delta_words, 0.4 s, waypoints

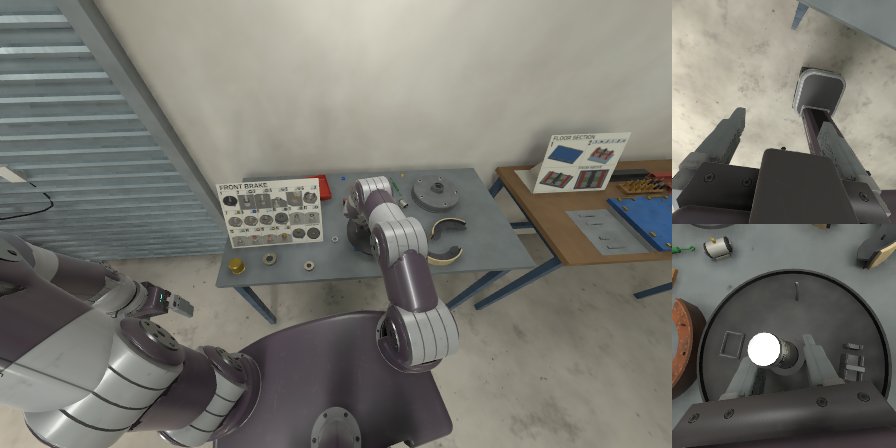R 180 824 589, 53 82 23, 40 0 -92, 46. L -427 595 146, 0 100 0, 97 0 25, 94. Base. Camera 909, 0 81 59, 100 0 0

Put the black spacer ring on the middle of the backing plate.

R down 6 tipaway 0 close 14 L right 0
